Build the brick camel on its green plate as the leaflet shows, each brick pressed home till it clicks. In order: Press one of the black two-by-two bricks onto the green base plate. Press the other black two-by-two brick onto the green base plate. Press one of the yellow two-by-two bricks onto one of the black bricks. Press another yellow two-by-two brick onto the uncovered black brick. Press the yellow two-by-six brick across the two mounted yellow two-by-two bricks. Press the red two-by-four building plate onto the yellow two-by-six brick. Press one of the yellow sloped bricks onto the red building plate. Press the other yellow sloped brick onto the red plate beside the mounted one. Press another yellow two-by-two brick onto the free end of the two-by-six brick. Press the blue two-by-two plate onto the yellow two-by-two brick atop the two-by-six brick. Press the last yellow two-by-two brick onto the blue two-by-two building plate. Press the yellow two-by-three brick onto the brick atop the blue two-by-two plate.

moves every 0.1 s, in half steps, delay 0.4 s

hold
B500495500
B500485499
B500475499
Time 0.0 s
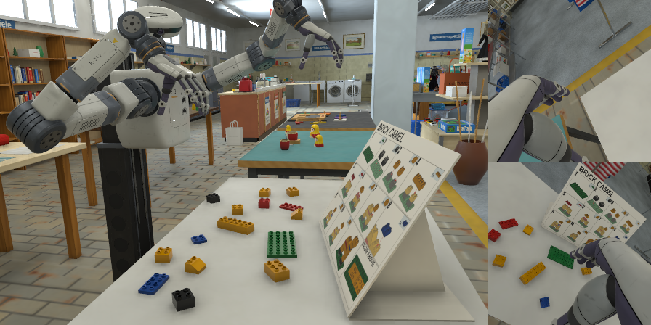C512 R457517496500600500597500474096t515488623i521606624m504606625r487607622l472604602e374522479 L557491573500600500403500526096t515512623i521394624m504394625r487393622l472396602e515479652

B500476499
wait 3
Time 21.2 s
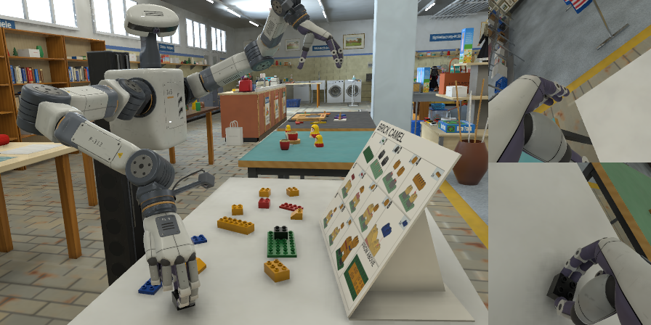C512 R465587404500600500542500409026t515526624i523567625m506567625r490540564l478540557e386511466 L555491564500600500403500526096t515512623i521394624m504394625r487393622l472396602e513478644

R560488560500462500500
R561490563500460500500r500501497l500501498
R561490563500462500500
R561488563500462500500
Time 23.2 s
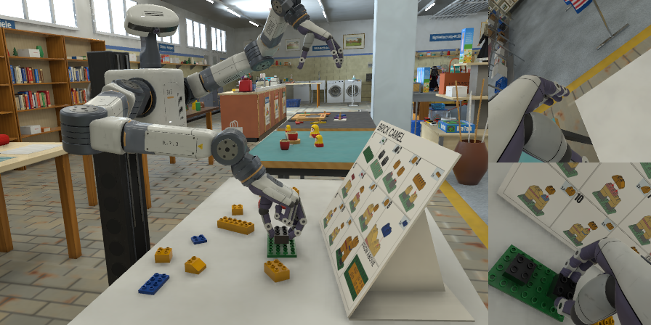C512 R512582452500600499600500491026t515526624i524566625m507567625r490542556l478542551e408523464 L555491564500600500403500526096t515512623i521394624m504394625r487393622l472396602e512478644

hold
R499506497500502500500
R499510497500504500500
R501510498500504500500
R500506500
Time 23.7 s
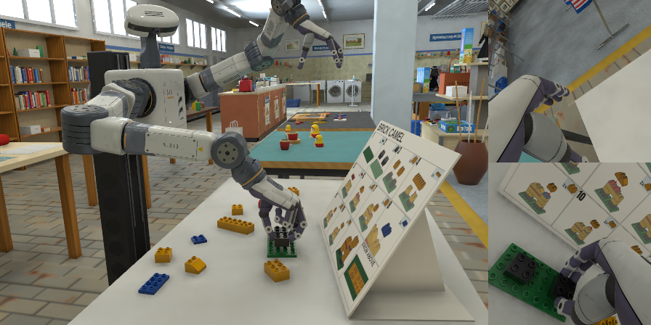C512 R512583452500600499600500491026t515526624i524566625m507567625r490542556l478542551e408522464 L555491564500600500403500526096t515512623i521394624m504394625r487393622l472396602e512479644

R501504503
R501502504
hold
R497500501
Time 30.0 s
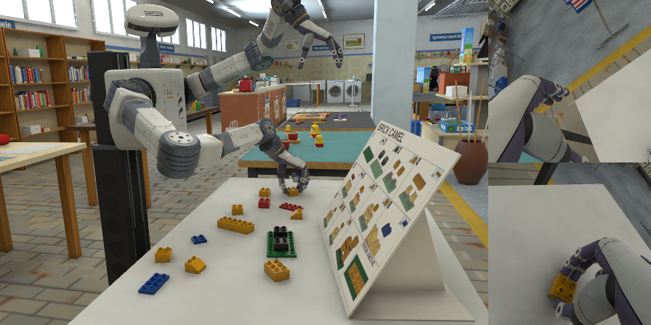C512 R532588555500600501597499524031t515523624i524568625m507569625r490541566l479539560e454542485 L555491564500600500403500526096t515512623i521394624m504394625r487393622l472396602e512478644

R499484491500502500500t503533488i498485495m499487494
R495474471500504500500t504534487i498483494m499485494r500500497l501500497
R489470446500506500500t504534487i498481494m499483493r500500497
R483472418500508500500r500500497l501501497
R479478400500512500500r500500497
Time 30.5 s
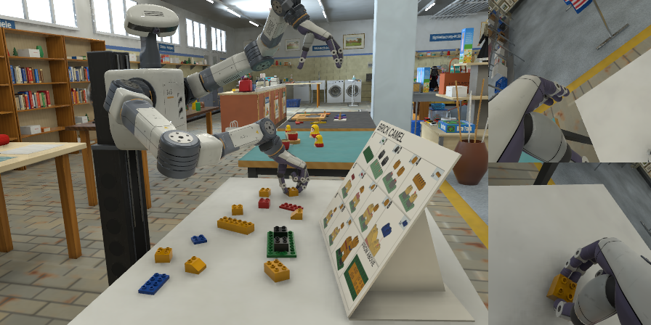C512 R532587555500600501597499524028t515525624i524567625m506567625r490541565l479539559e454542485 L555491564500600500403500526096t515512623i521394624m504394625r487393622l472396602e512479644

R477484391499512502500r500500497l500500498
R478486389500512500500r500501497l500500498
R478486389500512500500e427466461
R476486389500512500500t504535486r500501498l500501498
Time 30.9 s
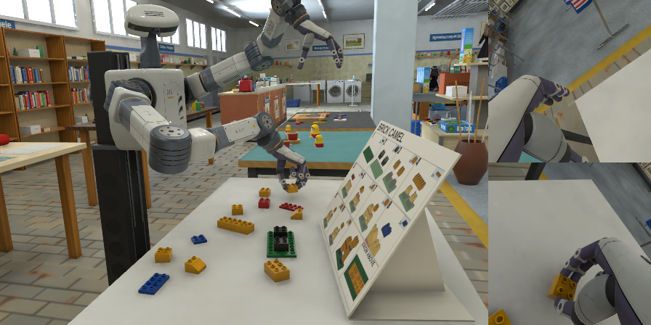C512 R530582545501600501598499520026t515526624i524566625m506566624r490540562l479540556e448537480 L555491564500600500403500526096t515512623i521394624m504394625r487393622l472396602e512479644

R476488389500512500500
R476492389500512500500
R478494389499512502500r500501499l500501499
R479492387499512502500
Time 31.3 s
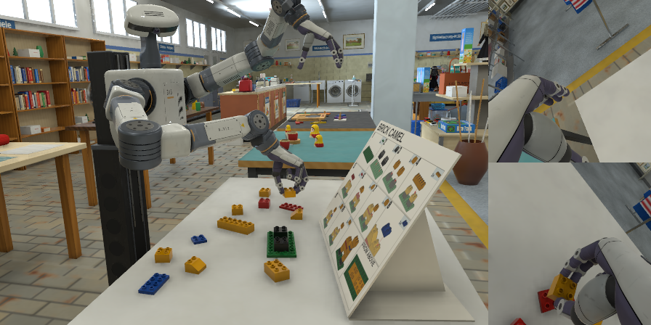C512 R525579523501600501599499512026t515525624i524566625m506566624r490541558l479540553e433532471 L555491564500600500403500526096t515512623i521394624m504394625r487393622l472396602e512479644

R478494389500512500500
R477494391500512500500
R479496398498512499500
R480498407498512499500
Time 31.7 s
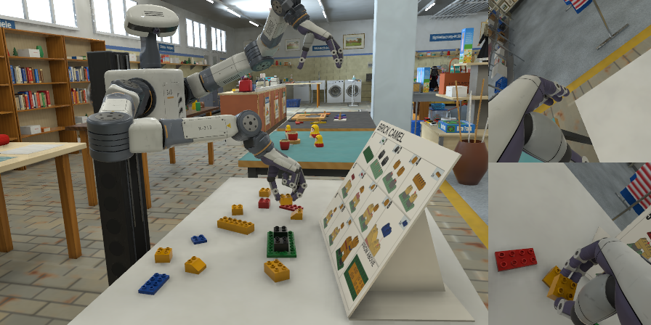C512 R520576500500600501600500503026t515526624i524566625m506566624r490542557l478541552e419526466 L555491564500600500403500526096t515512623i521394624m504394625r487393622l472396602e512479644

R486504434
R492508461500504500500
R497514484
R500516494
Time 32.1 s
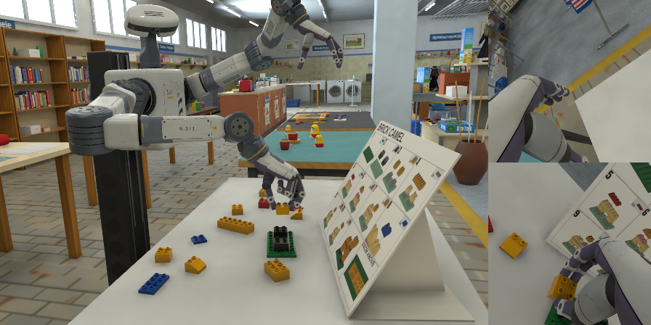C512 R516575478500600501600500495026t515526624i524566625m506566624r490542556l478542551e410523464 L555491564500600500403500526096t515512623i521394624m504394625r487393622l472396602e512479644

R500512500
R500508500
R499504502
hold
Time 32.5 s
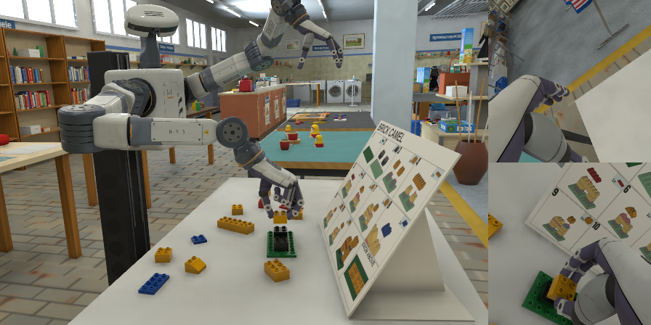C512 R513577468501600500600499491026t515526624i524566625m506566624r490542556l478542551e407522464 L555491564500600500403500526096t515512623i521394624m504394625r487393622l472396602e512479644

hold
hold
R501504498502502501500
R503508499
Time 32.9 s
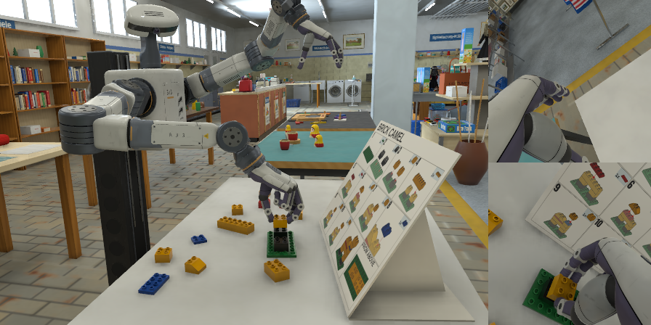C512 R513579468501600500600499491026t515526624i524566625m506566624r490542556l478542551e407522464 L555491564500600500403500526096t515512623i521394624m504394625r487393622l472396602e512479644

R501510498
R500508500
R502504501
R503502503
R499502504i497481493m500485494r499501499
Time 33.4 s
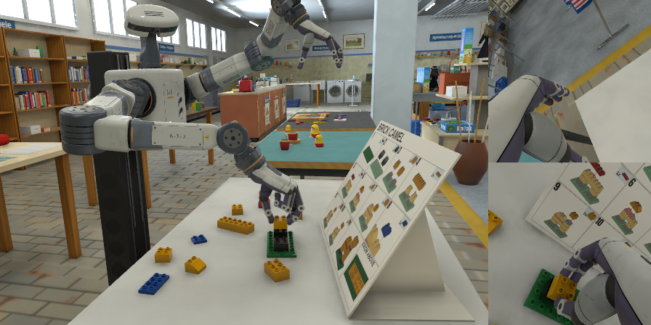C512 R514580468500600501600500490026t515526624i524566625m506566624r490542556l478542551e407523464 L555491564500600500403500526096t515512623i521394624m504394625r487393622l472396602e512479644

hold
R496500499
R499502496e498494499
R501506496e504494499
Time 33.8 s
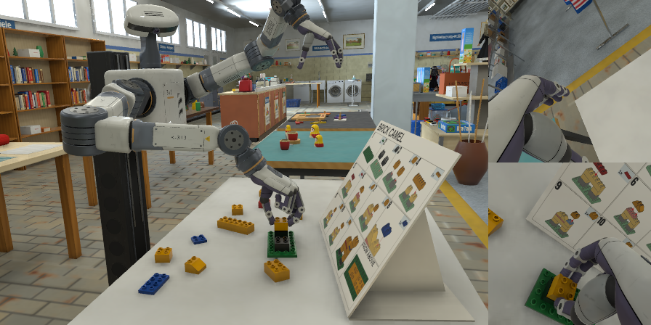C512 R514580468500600501600500490026t515526624i524566625m506566624r490542556l478542551e408523464 L555491564500600500403500526096t515512623i521394624m504394625r487393622l472396602e512479644

R502510501
R502516501
R500522500
R500526500
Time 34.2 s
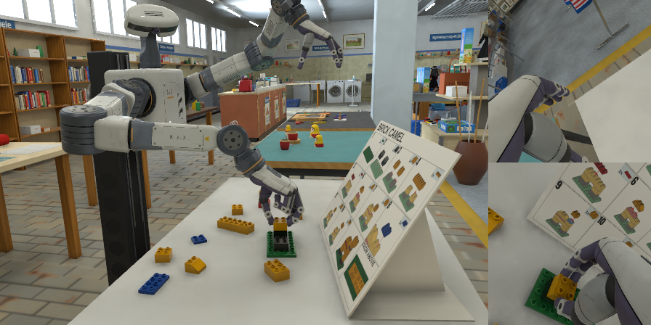C512 R514580468500600501600500490026t515526624i524566625m506566625r489543556l478542551e407523464 L555491564500600500403500526096t515512623i521394624m504394625r487393622l472396602e512479644

R500526500
R500526500
Ri498483494m499485494
hold
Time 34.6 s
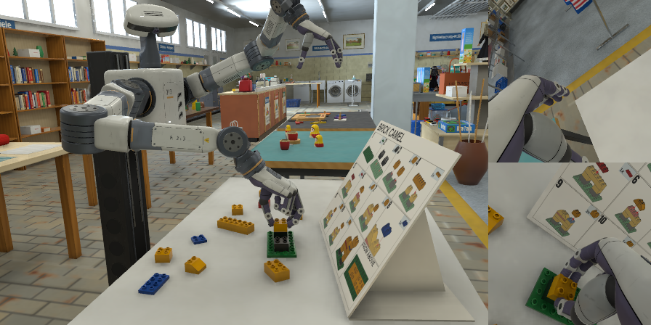C512 R514581468501600501599499490025t515525624i523565625m506566624r489543556l478542551e408522464 L554491564500600500403500526096t515512623i521394624m504394625r487393622l472396602e513479644

hold
R500522500
R500520500
R500514500
R500508500t503527491i498487496m500488496
R500504500t501509498i499495499m500496499
R500502500t500499500i500501500m500501500
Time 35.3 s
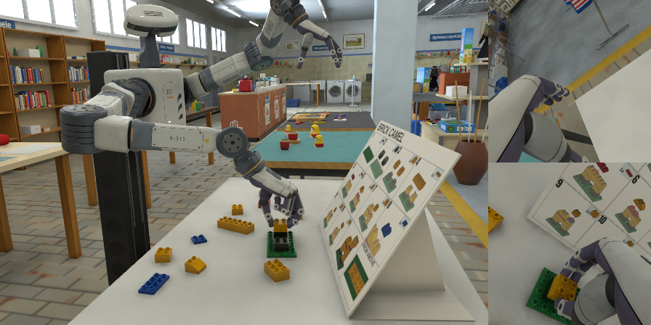C512 R514581468501600501599499490025t515525624i524565625m506566624r489543556l478542551e408523464 L554491565500600500403500526096t515512623i521394624m504394625r487393622l472396602e513479644

R500500500t500497500i500503500m500503500
R499498502t500496500i500505500m500505500
R501488503t500492500i500510500m500510500r500498504l501498502
R502476507t500494500i500507500m500507500r500499504l501497503
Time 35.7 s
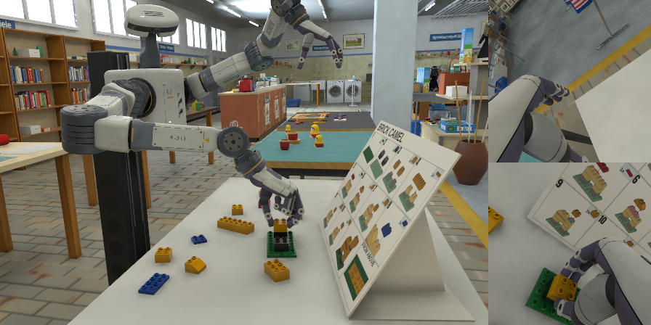C512 R514581468500600501600500490027t515524624i523566625m506567625r489543556l478542551e408522464 L555491564500600500403500526096t515512623i521394624m504394625r487393622l472396602e512479644

R500466525500502500500t500497500r500498507l501498506
R497466547500504500500
R496476577500504500500r500500503l500500503
R495490597500506500500t501501500r500500502l500500502
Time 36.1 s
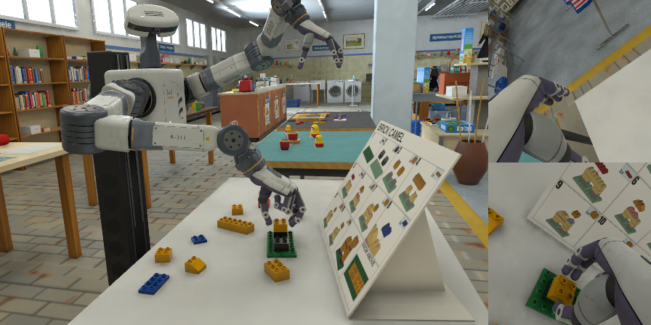C512 R514580468500600501600500490042t515518624i524574625m506575625r490541558l478540552e408522464 L555491564500600500403500526096t515512623i521394624m504394625r487393622l472396602e512479644

R495500608500506500500r500500502
R497504611500506500500l501500502
R496504613500506500500r500500501
R496504613499508502500e554518508
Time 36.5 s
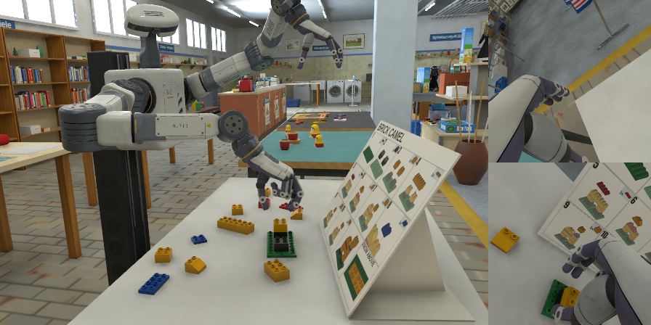C512 R513574480500600501599500488045t515516624i524576625m506577625r490541564l478539558e408521464 L555491564500600500403500526096t515512623i521394624m504394625r487393622l472396602e512478644

R496504613499508502500e565522513
R496502613500506500500
R494504612502506501500
R494504612502506501500
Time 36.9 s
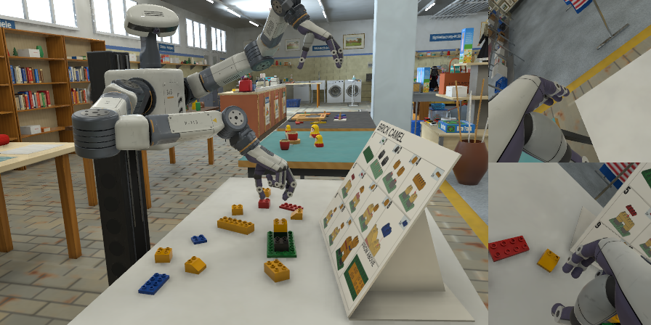C512 R512575503501600501599499483044t515517624i524576625m506577625r490540566l479539560e414525465 L555491564500600500403500526096t515512623i521394624m504394625r487393622l472396602e512478644

R495504610499506502500
R495504610499506502500e595532551
R495504608500506500500e594528559
R497504598500506500500
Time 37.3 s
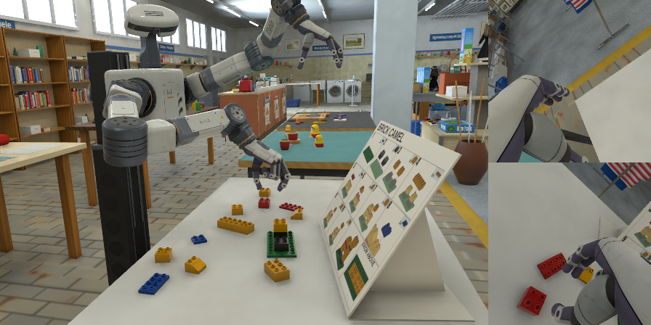C512 R511575526500600501597500478044t515517624i524576625m506577625r490540566l479539560e428530469 L555491564500600500403500526096t515512623i521394624m504394625r487393622l472396602e512478644

R496502575500504500500
R497502547500504500500
R499502523
hold
